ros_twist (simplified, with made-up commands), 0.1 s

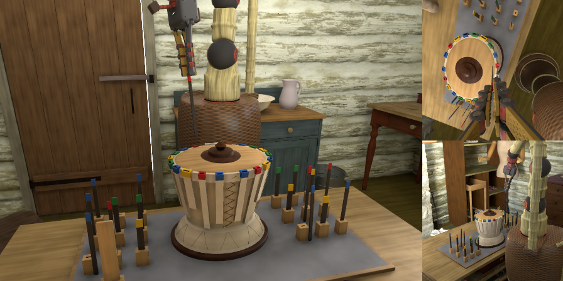R 369 -303 484, 17 4 -98, -98 -6 -17, 2. Base. Camera 1141 -642 551, -84 44 -32, 47 88 0

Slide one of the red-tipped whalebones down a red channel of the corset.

twist: {linear: {x: -0.014, y: -0.003, z: -0.017}, angular: {x: 0.00, y: 0.00, z: 0.00}}
gripper: {position: 0.000}
cmd_vel: {linear: {x: 0.000, y: 0.000}, angular: {z: 0.00}}
